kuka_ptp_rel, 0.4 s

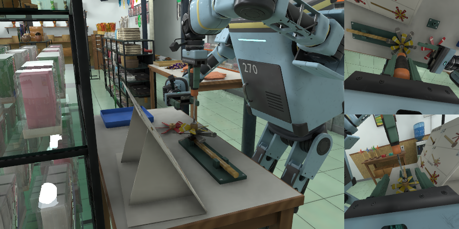R joints 45 50 -52 113 -39 38 -92, 379 -60 152, 2 100 0, 100 -2 1, 70. L joints 133 14 -102 108 109 -78 91, 380 3 242, 2 1 -100, 0 -100 -1, 29. Torso joints 462. Base. Camera 800 932 432, -32 -90 -29, -94 34 -2

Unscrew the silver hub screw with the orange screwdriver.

R: PTP_REL {A1 0.29, A2 0.13, A3 0.02, A4 0.30, A5 -0.07, A6 -0.17, A7 0.27}
L: PTP_REL {A1 4.60, A2 -0.38, A3 -3.80, A4 0.43, A5 3.61, A6 3.61, A7 37.90}
L: GRIP(0.0)
SET_torso({t1 -1.4})
